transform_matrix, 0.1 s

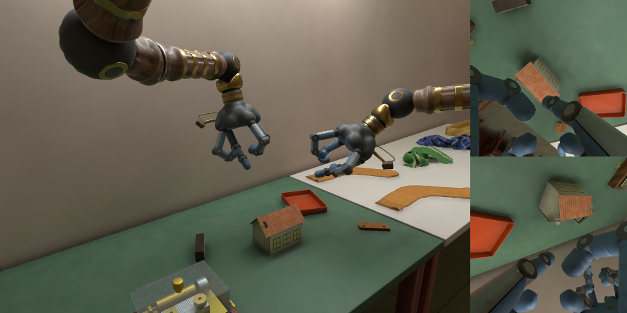R 632 22 176, 7 74 -67, 7 67 74, 15, tips 0 0 179, 35 0 132, 0 34 132, -34 0 132. L 655 232 214, -22 -14 -96, 82 52 -26, 15, tips 0 0 178, 34 0 132, 0 -35 133, -34 0 132. Base. Camera -136 342 496, 95 -9 -31, -11 -99 -5
right matrix: -0.995 0.071 0.068 0.632 0.098 0.667 0.739 0.022 0.007 0.742 -0.670 0.176; gripper: 0.015; thumb: 0.000 0.000 0.179; index: 0.035 0.000 0.132; middle: 0.000 0.034 0.132; ring: -0.034 0.000 0.132
left matrix: -0.534 0.815 -0.224 0.655 0.845 0.515 -0.141 0.232 0.000 -0.265 -0.964 0.214; gripper: 0.015; thumb: 0.000 0.000 0.178; index: 0.034 0.000 0.132; middle: 0.000 -0.035 0.133; ring: -0.034 0.000 0.132
base: 0.000 0.000 0.000

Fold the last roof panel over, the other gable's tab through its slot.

done
